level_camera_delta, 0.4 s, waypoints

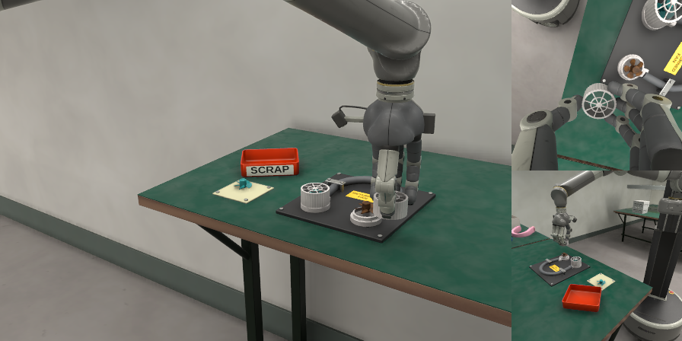R 214 411 922, 0 100 0, 35 0 93, 52, tips 0 -35 176, 30 27 177, 0 41 178, -30 25 177. Camera 508, -2 36 93, 100 5 0

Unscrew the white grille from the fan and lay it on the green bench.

R509547464500547499485t500522493i500493498m500479496r500495498
